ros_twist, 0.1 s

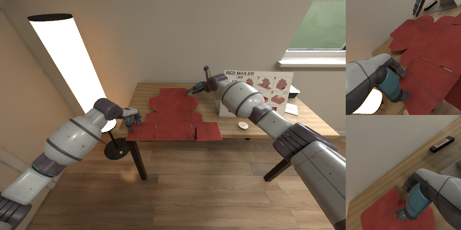R 1028 -132 889, 28 77 -57, 74 -55 -39, 69, tips 21 13 153, 30 102 155, 6 102 155. L 767 236 803, -1 -1 -100, -95 31 1, 45, tips 21 -26 154, 30 -90 155, 6 -92 154. Base. Head 0 43. Camera 213 0 1411, 73 0 -68, 0 -100 0

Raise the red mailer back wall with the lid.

right_twist: {linear: {x: 0.039, y: 0.040, z: -0.139}, angular: {x: 0.00, y: 0.00, z: 0.00}}
right_gripper: {position: 0.069}
right_thumb: {thumb_x: 0.000, thumb_y: 0.000, thumb_z: 0.000}
right_index: {index_x: 0.000, index_y: 0.000, index_z: 0.000}
right_middle: {middle_x: 0.000, middle_y: 0.000, middle_z: 0.000}
left_twist: {linear: {x: 0.001, y: -0.001, z: -0.020}, angular: {x: 0.00, y: 0.00, z: 0.00}}
left_gripper: {position: 0.050}
left_thumb: {thumb_x: 0.000, thumb_y: 0.000, thumb_z: 0.000}
left_index: {index_x: 0.000, index_y: 0.000, index_z: 0.000}
left_middle: {middle_x: 0.000, middle_y: 0.000, middle_z: 0.000}
cmd_vel: {linear: {x: 0.000, y: 0.000}, angular: {z: 0.00}}
head: {pan: 0.00, tilt: 0.00}
